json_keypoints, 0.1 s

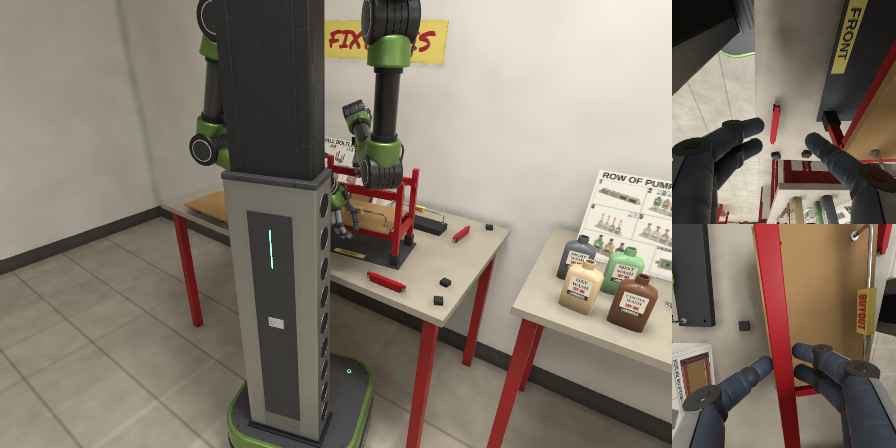R 411 -96 998, -9 -6 -99, -98 19 7, 18, tips 0 -18 145, 12 16 146, -12 16 146. L 130 -128 899, -5 -42 -91, 96 -27 7, 40, tips 0 29 146, 12 -27 146, -12 -28 147. Base. Camera -970 -418 1477, 86 27 -44, 30 -95 1
{"right": {"points": [421.5, -89.1, 1117.4, 429.6, -99.6, 996.6, 392.8, -92.6, 999.4], "thumb": [0.0, -18.5, 145.1], "index": [11.5, 16.1, 145.9], "middle": [-11.5, 16.4, 145.8]}, "left": {"points": [136.1, -77.8, 1007.5, 158.8, -136.0, 900.7, 101.0, -120.0, 896.7], "thumb": [0.0, 29.5, 145.6], "index": [11.5, -27.3, 146.1], "middle": [-11.5, -28.2, 147.0]}, "base": [0.0, 0.0, 0.000]}

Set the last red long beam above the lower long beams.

{"right": {"points": [421.5, -89.0, 1130.9, 440.1, -101.6, 1009.4, 382.2, -90.6, 1013.8], "thumb": [0.0, -29.3, 145.2], "index": [11.5, 27.3, 145.9], "middle": [-11.5, 27.6, 145.8]}, "left": {"points": [135.9, -77.7, 1007.6, 158.6, -135.9, 900.9, 100.8, -119.9, 896.8], "thumb": [0.0, 29.4, 145.6], "index": [11.5, -27.4, 146.1], "middle": [-11.5, -28.1, 147.1]}, "base": [-0.1, 0.0, 0.000]}
